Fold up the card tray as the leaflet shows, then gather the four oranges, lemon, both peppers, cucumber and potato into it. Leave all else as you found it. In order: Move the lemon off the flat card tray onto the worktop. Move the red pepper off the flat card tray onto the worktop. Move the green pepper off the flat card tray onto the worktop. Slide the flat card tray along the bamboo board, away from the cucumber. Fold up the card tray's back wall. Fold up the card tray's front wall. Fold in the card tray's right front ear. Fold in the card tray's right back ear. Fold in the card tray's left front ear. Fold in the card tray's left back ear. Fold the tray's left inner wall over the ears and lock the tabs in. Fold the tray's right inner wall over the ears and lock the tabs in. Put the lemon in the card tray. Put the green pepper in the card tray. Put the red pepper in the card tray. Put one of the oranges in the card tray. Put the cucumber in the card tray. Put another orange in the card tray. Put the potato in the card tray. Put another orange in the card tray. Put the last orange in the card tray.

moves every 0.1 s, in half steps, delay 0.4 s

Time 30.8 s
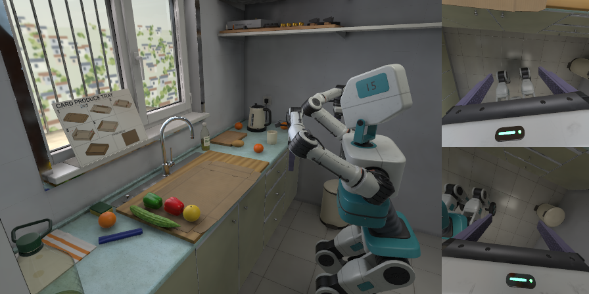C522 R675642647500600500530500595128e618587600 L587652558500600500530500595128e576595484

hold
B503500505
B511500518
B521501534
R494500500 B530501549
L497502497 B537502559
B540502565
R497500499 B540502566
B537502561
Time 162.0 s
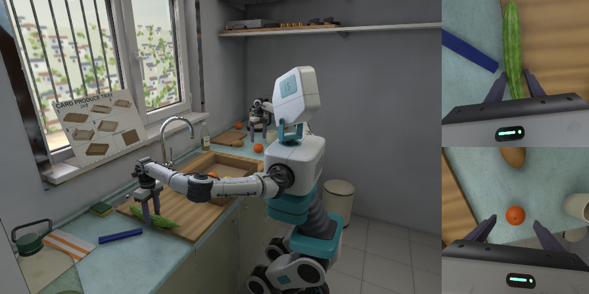C522 R561668696500600500580500560104e621623657 L420685492500600500548500588050e479618446

hold
L498496501
L498478501
L501456502500500500495
L501436502
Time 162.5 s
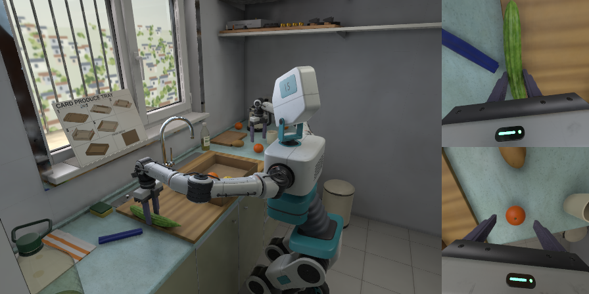C522 R561668696500600500580500560104e621623657 L420685492500600500548500588039e479618446

L500432500
L500454500
hold
L500498500
hold
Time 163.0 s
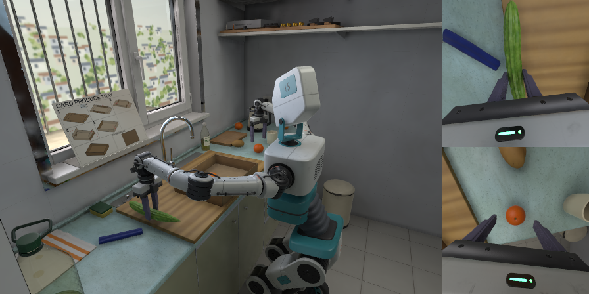C522 R561668696500600500580500560104e621623657 L420677492500600500548500588039e479616447

L502492504
L512466523500490500500
L524438546500480500500e501466523
L540428574500470500500e500458537
L550434594500460500500e500462546
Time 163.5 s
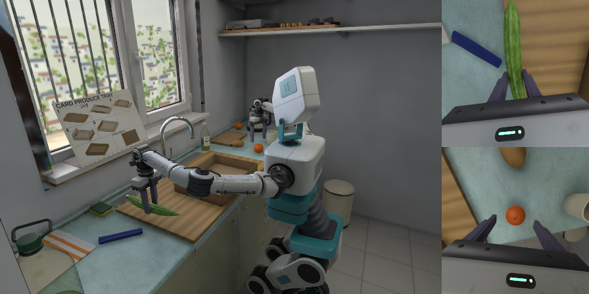C522 R561668696500600500580500560104e621623657 L420671492500600500548500588038e479614448

L555444605500456500500e498464553
L557450609502456499500e499464559
L559460608502454499500e501466565
L559468610502454499500e505470569
L561476613502454499500e507474573
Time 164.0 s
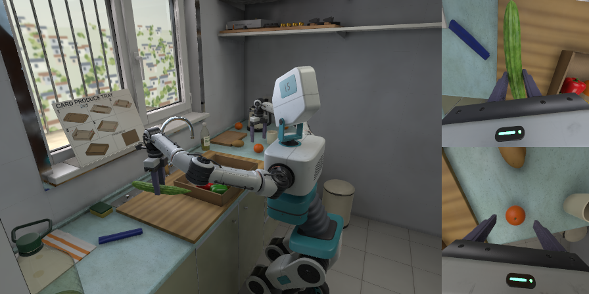C522 R561668696500600500580500560104e621623657 L429655510500600499522501598038e479606456

L561486613502452499500e509478579
L561496613502452499500e512482580
L561504613503454501500e515488583
L561514613503456501500e519494585
L561520613502458499500e523500590
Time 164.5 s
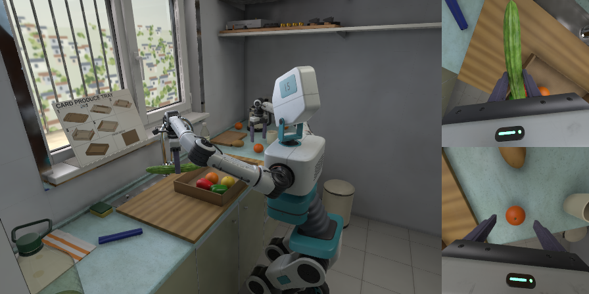C522 R561668696500600500580500560104e621623657 L446647541501600500479500598038e480597475

L557530610502458499500e526508591
L555544605503458501500e528516586
L544570590501460502500e522528573
L533592568500462500500e512538558
L520604542500470500500e500540535
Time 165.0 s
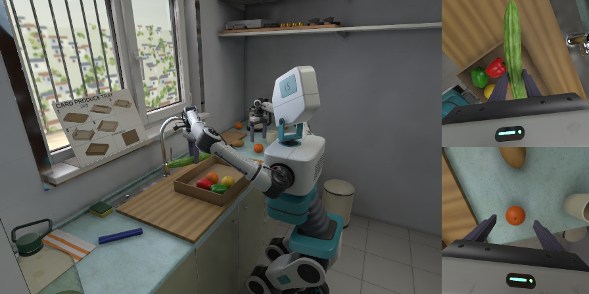C522 R561668696500600500580500560104e621623657 L462650572501600501440500580038e485595499

L509602520501480502500
L503580507501488502500
L501556502500494500514
L500528500
hold
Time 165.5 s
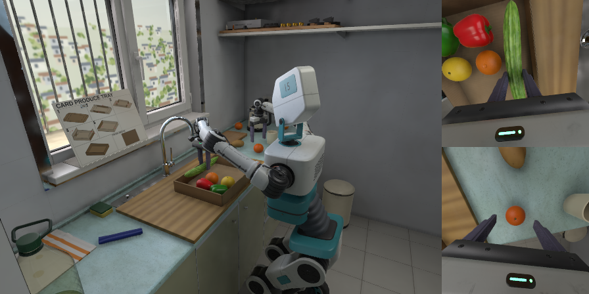C522 R561668696500600500580500560104e621623657 L472673591500600500417500555038e490603517

L499498498
hold
hold
hold
hold
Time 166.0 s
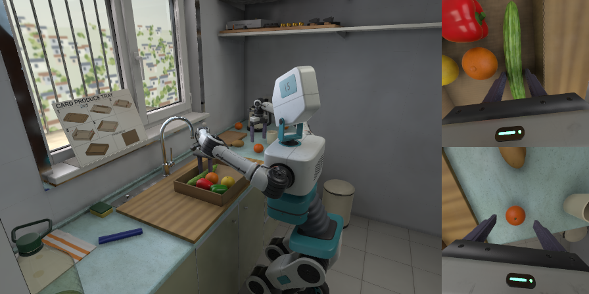C522 R561668696500600500580500560104e621623657 L473683592500600500414500552052e488609518

R501528497500502500495 L496466495
R503558497 L491430489
R503572497500500500500 L483412466e500456470
R502572499 L475414437497500499507e493450447
R499562498500500500495 L476430408e482452416
R500548500 L484450390499500498522e476460393
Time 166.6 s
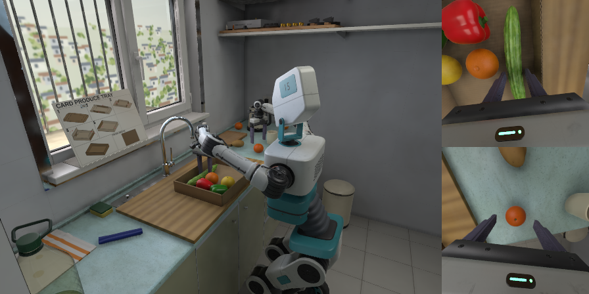C522 R561672695500600500580500559104e622624657 L472678591500600500414500552052e488608518

R500526500501500502495 L489464381e478472381
L490472378497500499514e485482383
R500500500500500500495 L489478377e493488381
L489482377500500500500e500496383
R499500498500500500495 L489484377e506504387
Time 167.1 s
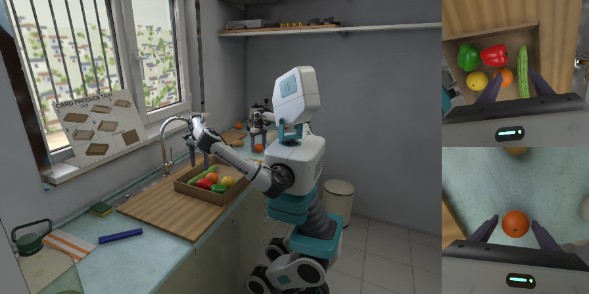C522 R562689695501600499580500559089e625629657 L467660569500600500414500552074e485595499

R500498500 L490484383
R500498500500500500495 L491488402
L494492424
R498500501500500500495 L495496458
hold
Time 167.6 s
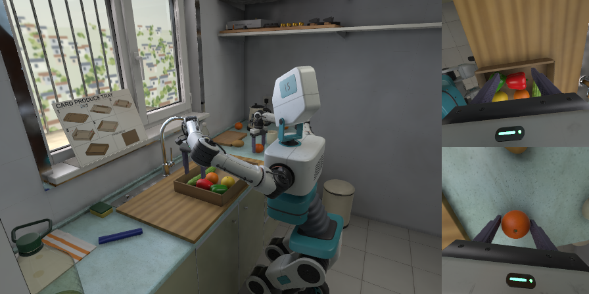C522 R562689695500600499580500560079e626629657 L464654535500600501415499552089e483593466

R500500500500500500495 L499500498
hold
R500500500500500500495
hold
R500500500500500500495
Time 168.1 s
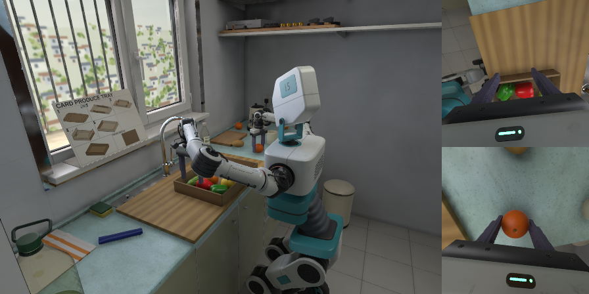C522 R562689695500600499580500559070e625629657 L463652522500600500415500552089e486596451

R500496500
R500480500500500500505
R500456500
R500438500
R500432500
R500456500
R500484500
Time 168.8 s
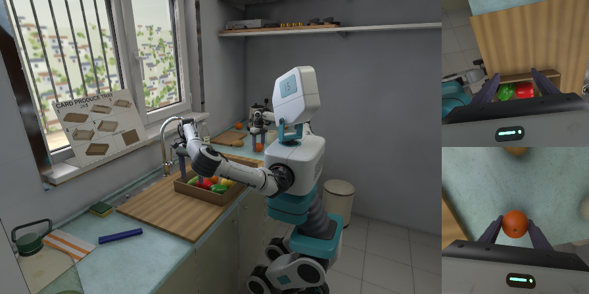C522 R562686695500600499580500559068e625629657 L462652522500600500414500552089e485596451

hold
hold
R490470476
R479444446
R467440416e495478498
R461454397500500500500
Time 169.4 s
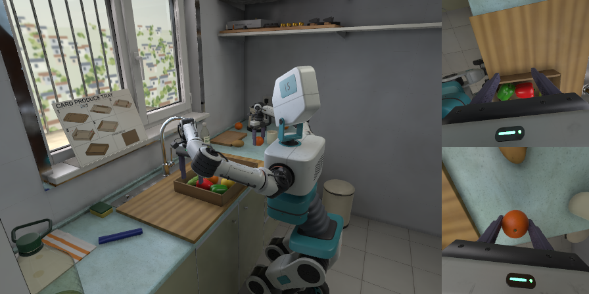C522 R562675695500600499580500559068e623626657 L462652522500600500415500552089e485596451

R458462390
R456468386
R455474384
R455480382
R454486381e454474498
